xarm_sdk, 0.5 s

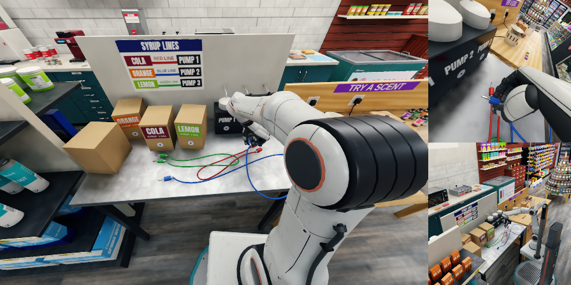R 592 -2 72, 11 12 -99, 21 -97 -10, 12, tips 22 50 176, 34 85 178, 8 83 177, -14 61 80, -31 60 73. Base. Camera 22 161 622, 71 4 -70, 6 -100 0
arm.set_servo_cartesian([592.3, -1.8, 71.7, -174.3, -7.4, 11.5])
arm.set_gripper_position(78)
arm.move_thumb(21.6, 50.3, 175.9)
arm.move_index(34.2, 85.1, 178.2)
arm.move_middle(8.5, 82.9, 177.0)
arm.move_ring(-14.1, 61.4, 79.6)
arm.move_little(-31.2, 59.5, 72.6)
base.move(0.0, 0.0, 0.0)

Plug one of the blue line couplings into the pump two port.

arm.set_servo_cartesian([628.1, -17.2, 59.4, -174.8, -7.8, 7.0])
arm.set_gripper_position(0)
arm.move_thumb(23.9, 73.3, 167.7)
arm.move_index(31.9, 72.7, 173.9)
arm.move_middle(7.9, 72.2, 172.1)
arm.move_ring(-14.3, 61.9, 79.3)
arm.move_little(-30.9, 59.5, 72.2)
base.move(-0.2, -0.3, 0.0)
